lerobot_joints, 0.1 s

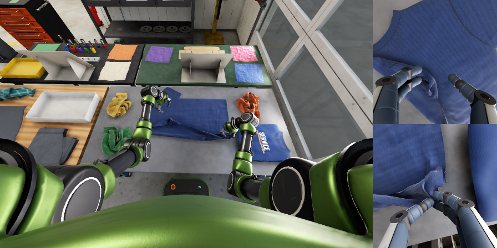R joints 19 1 94 39 -100 94, 452 -280 872, -9 0 -100, -27 -96 3, 0, tips 0 -9 144, 12 5 146, -12 4 146. L joints -1 24 70 30 -67 129, 663 162 913, 0 0 -100, 69 -73 0, 51, tips 0 34 145, 12 -33 147, -12 -33 147. Torso joints 736. Base. Head 0 62. Camera 99 0 1723, 47 0 -88, 0 -100 0
{"right_j1.pos": 18.9, "right_j2.pos": 1.4, "right_j3.pos": 93.8, "right_j4.pos": 38.9, "right_j5.pos": -99.8, "right_j6.pos": 93.8, "right_grip.pos": 0, "right_thumb_x.pos": 0.0, "right_thumb_y.pos": -9.1, "right_thumb_z.pos": 143.9, "right_index_x.pos": 11.5, "right_index_y.pos": 5.1, "right_index_z.pos": 145.6, "right_middle_x.pos": -11.5, "right_middle_y.pos": 4.3, "right_middle_z.pos": 145.8, "left_j1.pos": -0.7, "left_j2.pos": 23.9, "left_j3.pos": 70.3, "left_j4.pos": 30.3, "left_j5.pos": -66.6, "left_j6.pos": 128.8, "left_grip.pos": 40, "left_thumb_x.pos": 0.0, "left_thumb_y.pos": 34.5, "left_thumb_z.pos": 145.2, "left_index_x.pos": 11.5, "left_index_y.pos": -33.0, "left_index_z.pos": 146.6, "left_middle_x.pos": -11.5, "left_middle_y.pos": -33.3, "left_middle_z.pos": 146.7, "t1.pos": 736.0, "forward.pos": 0.0, "left.pos": 0.0, "turn_left.pos": 0.0, "pan.pos": 0.0, "tilt.pos": 62.0}

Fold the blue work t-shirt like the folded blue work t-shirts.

{"right_j1.pos": 20.9, "right_j2.pos": -4.9, "right_j3.pos": 99.8, "right_j4.pos": 39.4, "right_j5.pos": -99.9, "right_j6.pos": 88.7, "right_grip.pos": 0, "right_thumb_x.pos": 0.0, "right_thumb_y.pos": 13.4, "right_thumb_z.pos": 131.2, "right_index_x.pos": 11.5, "right_index_y.pos": -12.5, "right_index_z.pos": 136.8, "right_middle_x.pos": -11.5, "right_middle_y.pos": -13.8, "right_middle_z.pos": 136.6, "left_j1.pos": -0.7, "left_j2.pos": 23.9, "left_j3.pos": 70.3, "left_j4.pos": 30.3, "left_j5.pos": -66.6, "left_j6.pos": 128.8, "left_grip.pos": 40, "left_thumb_x.pos": 0.0, "left_thumb_y.pos": 34.9, "left_thumb_z.pos": 145.3, "left_index_x.pos": 11.5, "left_index_y.pos": -33.6, "left_index_z.pos": 146.7, "left_middle_x.pos": -11.5, "left_middle_y.pos": -33.6, "left_middle_z.pos": 146.9, "t1.pos": 736.0, "forward.pos": 0.0, "left.pos": -0.1, "turn_left.pos": 0.0, "pan.pos": 0.1, "tilt.pos": 62.0}
